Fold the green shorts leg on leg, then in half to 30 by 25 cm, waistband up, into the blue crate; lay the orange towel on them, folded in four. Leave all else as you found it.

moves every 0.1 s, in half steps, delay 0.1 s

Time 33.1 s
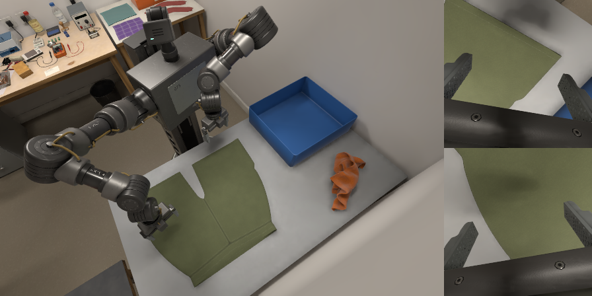C557 R425721302500600500569500573110e375619323 L476710402500600500569500573110e521608433

hold
L504496501500498500500
L512488502500494498500
L525476505497490496500
L535466507497486494500
L544458510497482494500
L552450511497478492500
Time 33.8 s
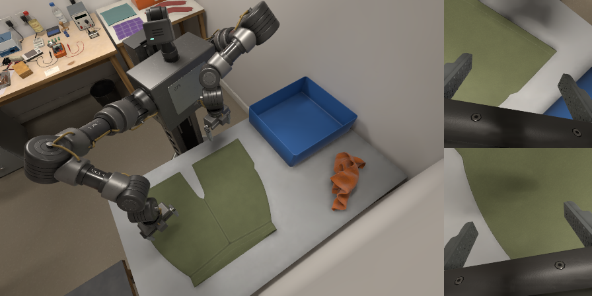C557 R425721302500600500569500573110e375619323 L480706402502600499564500577110e523605437

L556446513497476492500
L558444513497474490500
L558444513497474490500
L558446511497476490500
L558446513497476492500
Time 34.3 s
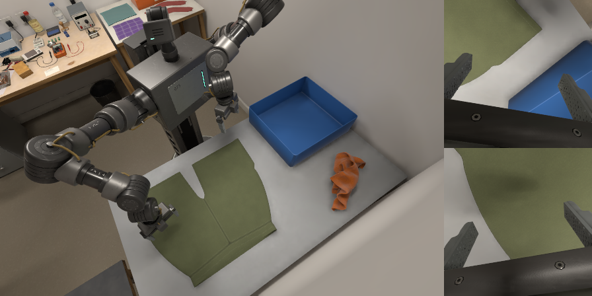C557 R425721302500600500569500573110e375619323 L494693405509600497547498588110e527597449

L558444513497474490500
L558444513497474490500e495470551
L558444513497476490500e490470548
L556446513497476492500
L558444513497476492500
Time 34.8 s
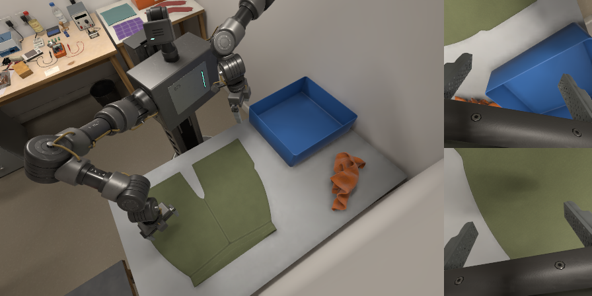C557 R425721302500600500569500573110e375620323 L508680408517599497528498596110e527590462

L556448513497476492500
L550454510497478492500
L537464507499484492500
L529472506499488494500
L517482504499492496500
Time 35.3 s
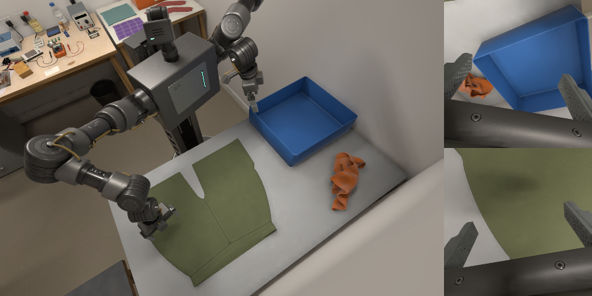C557 R425721302500600500569500573110e375619323 L520668410523597498509500600110e526586470

L508492503
hold
hold
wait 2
R498498500
R496496499
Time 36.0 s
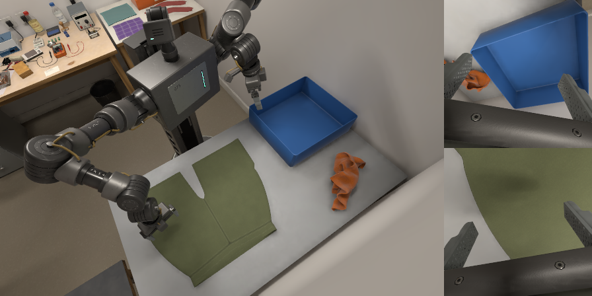C557 R425721302500600500569500573110e375619323 L523665411525597499505500600110e525585471

R492496497500500498500
R485494494501500496500
R481492492501500494500
R477490491501500492500
R473490491503498492500e455504512
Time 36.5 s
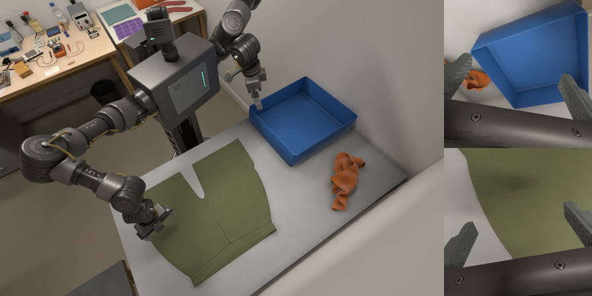C557 R422720301502600501569498573110e371620324 L523665411525597499505500600110e525585471

R471490494503498490500e453506512
R469492494503498490500e447512513
R469494496504498485500e439520514
R469498498506496483500
R472502502506492481500
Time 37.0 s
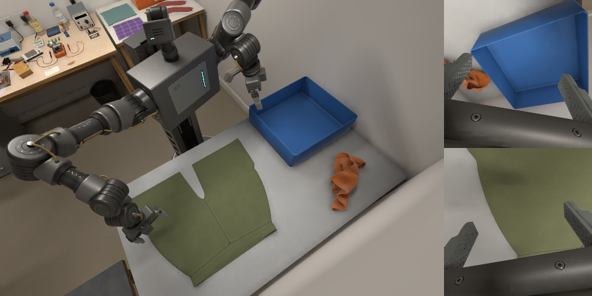C557 R415718299512599503567490574110e358623327 L523666411525597499505500600110e525585471

R475506507508490481500
R481510511507490477500
R490514513507488475500
R500518518506484471500
R513520522508480469500
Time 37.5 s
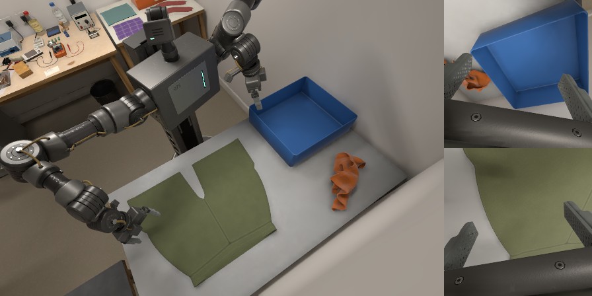C557 R410720301530595510557474578110e341635331 L523665411525597499505500600110e525585471

R526522527508476467500
R538522531506472465500e478586499
R553522535503470463500e483598494
R568518540503466461500e498598486
R580516544501462460500e514598482
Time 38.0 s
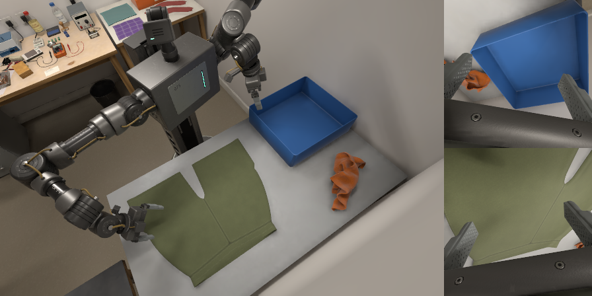C557 R417725307552582523530457585110e333655331 L523665411525597499505500600110e525585471

R591516551496456456500e529598476
R606512553492452455500e549594471
R613510560488448455500e568588465
R621508565482442454500e588578460
R626508572476438453500e603566458
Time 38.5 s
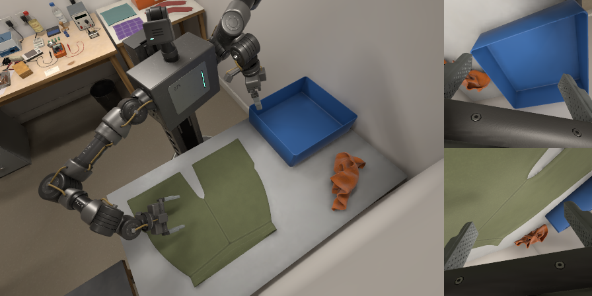C557 R440728319566562544480459589110e342679325 L522665411525597499505500600110e525585471

R627504578469436452500e617550456
R626498586465432452500e630532459
R623492589462430453500e638514464
R613488590458430453500e643492467
R605486591456428453500e646474475
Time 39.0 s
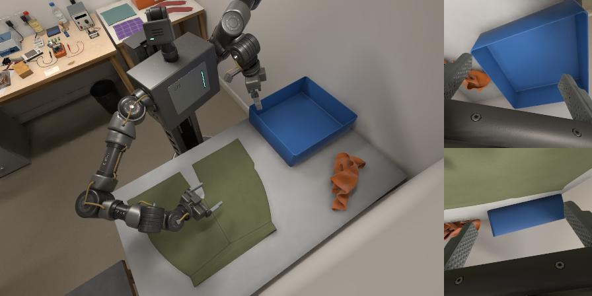C557 R471729339557551565425500566110e372690315 L523665411525597499505500600110e525585471

R592484589454428456500e643458483
R579484580454430460500e638442492
R568486572453428462500e639424500
R556488559451430466500e627412512
R549490548451430468500e622404520
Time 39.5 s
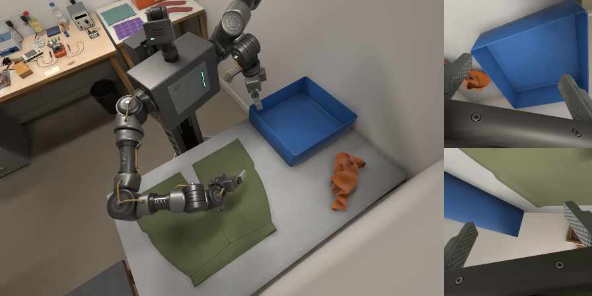C557 R494726359533561572411545503110e407679310 L523665411525597499505500600110e525585471

R541490535452434470500e605402529
R533490522452436474500e593402536
R525490509453440478500e582402544
R522488497453442482500e575400551
R521486487456446486500e566406554
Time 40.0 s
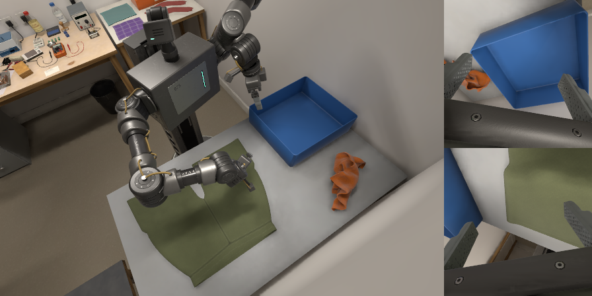C557 R503723367513583555440551438110e432655318 L523665411525597499505500600110e525585471

R518482482458450489500e556412555
R515480474461454493500e545420555
R512478470463458495500e538424556
R510478468467464496500e529432553
R508476469469468498500e523440549
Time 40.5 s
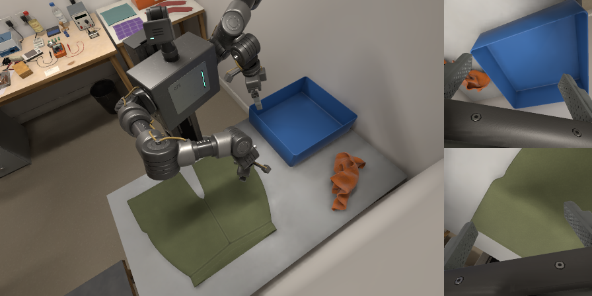C557 R507720362504596529475529408110e446634331 L523665411525597499505500600110e525585471

R508476471471474498500e518450544
R507478473476478499500e515458540
R505480477482482500500e512466533
R504484481486486502500e510474527
R502488488490490501500
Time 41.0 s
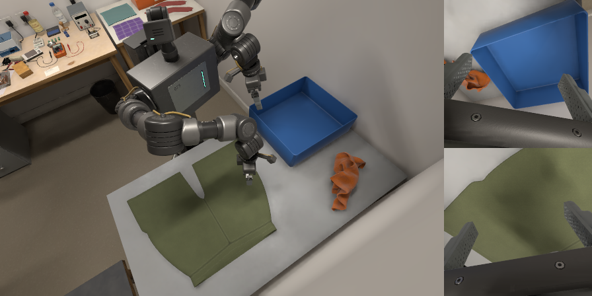C557 R509714355501600506498506400110e450622341 L523665411525597499505500600110e525585471

R501494494494494501500
R499496496
hold
hold
hold
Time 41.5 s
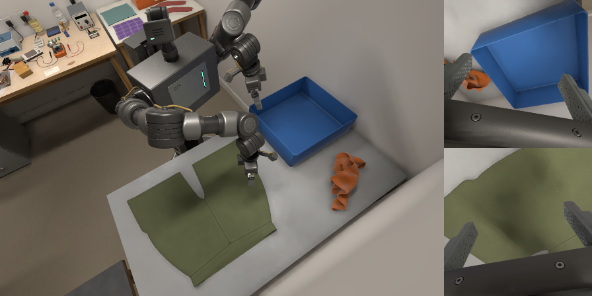C557 R510712353500600500505500400110e451620344 L523665411525597499505500600110e525585471

hold
B500500498
B500500491
B500500481
B500500471
L497500496 B500500462
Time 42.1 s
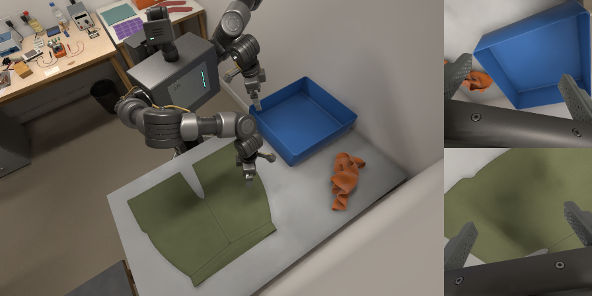C557 R507712351500600500502500400110e448620343 L522665409525597498508500600110e525585469

R498500498 B500500454
B500500446
B500500439
R498500500 B500500433
B500500428
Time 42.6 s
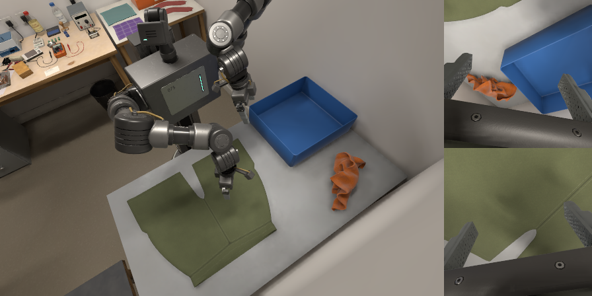C557 R486712338500600500485500401110e426620341 L510666392524597494525500597110e525585451

R498500500 L498498498500502500500 B500500423
B500500420
R498500500 L498500500 B500500418
L498500502 B500500417
B500500416
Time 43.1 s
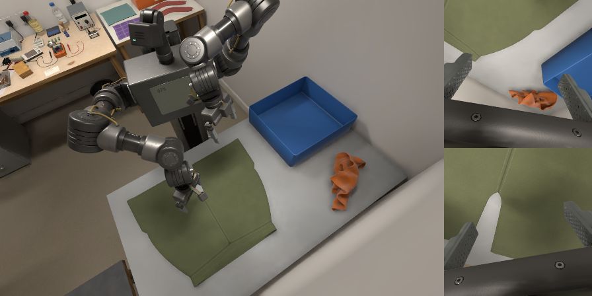C557 R452712327500600500460500408110e392620345 L489665373521597488550500587110e517585423

B500500417
B500500419
B500500423
B500500426
B500500433
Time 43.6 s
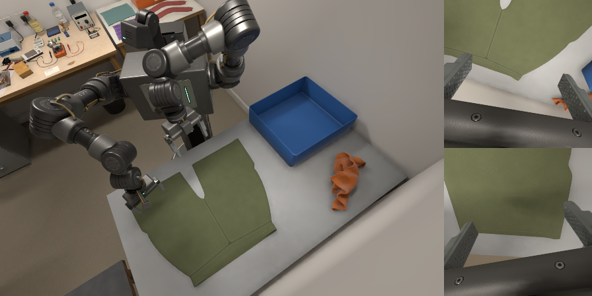C557 R406712326500600501432500426110e358620361 L456665357516597482575500566110e501585398

B500500438
B500500446
R502498500 B500500453
L502500500 B500500461
B500500470
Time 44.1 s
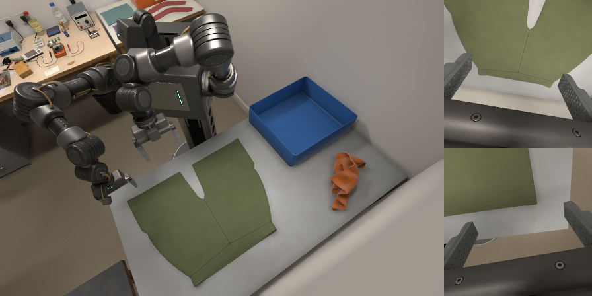C557 R377712333500600500418501443110e338620378 L433665353512597478588500548110e485585383

R502500500 L504500499 B500500480
B500500489
R504500499 L504500501500498500500
hold
hold
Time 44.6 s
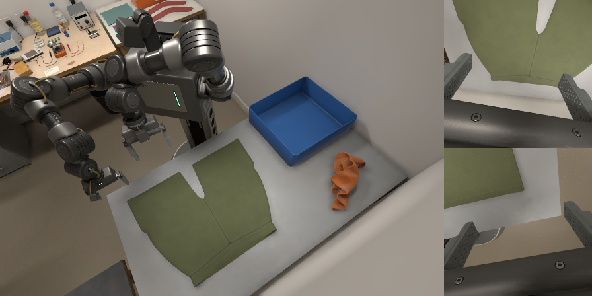C557 R368712337500600500414500449110e332620384 L426665353511597478591500542110e480585379

hold
hold
R500500500500500500460 L501502496502490502460e497496504
R500502500500500500460 L503506492504478501460e493496507
R500504500500500500460 L504510485506468503460e494502499
R500506500500500500460 L506514483507462505500
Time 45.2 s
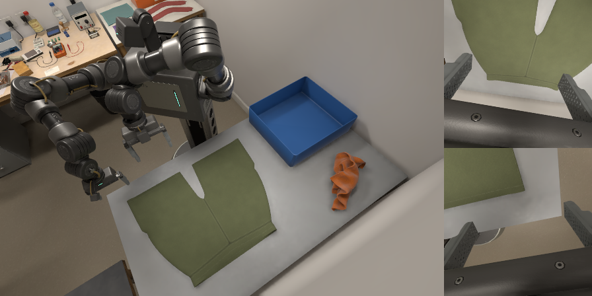C557 R369712337500600500414500448106e333620384 L426666352511597480588500548110e479585380

R500506500500500500460 L507516477507460505460
R500506500500500500473 L509518475507460507468
R500506500 L508520471507460507500
R500508502 L510524466505460507500
R500510502 L511528462505460507500
